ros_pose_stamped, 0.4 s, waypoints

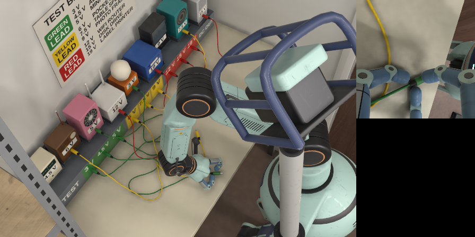R 237 92 8, -30 -48 -83, -95 12 28, 21, tips 0 -18 133, 16 9 133, -16 10 133. Base. Camera -158 716 1541, 34 -41 -84, -83 -55 -7
pose: {position: {x: 0.2373, y: 0.0918, z: 0.0077}, orientation: {x: 0.658, y: -0.693, z: 0.072, w: 0.286}}
gripper: {position: 0.0214}
thumb: {thumb_x: 0.0000, thumb_y: -0.0183, thumb_z: 0.1325}
index: {index_x: 0.0162, index_y: 0.0094, index_z: 0.1331}
middle: {middle_x: -0.0163, middle_y: 0.0098, middle_z: 0.1326}
base: {forward: 0.0000, left: 0.0000, turn_left: 0.000}

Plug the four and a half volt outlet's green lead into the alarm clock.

pose: {position: {x: 0.2365, y: 0.0917, z: 0.0034}, orientation: {x: 0.659, y: -0.693, z: 0.072, w: 0.285}}
gripper: {position: 0.0109}
thumb: {thumb_x: 0.0000, thumb_y: -0.0130, thumb_z: 0.1323}
index: {index_x: 0.0112, index_y: 0.0064, index_z: 0.1321}
middle: {middle_x: -0.0121, middle_y: 0.0071, middle_z: 0.1324}
base: {forward: 0.0000, left: -0.0005, turn_left: 0.000}
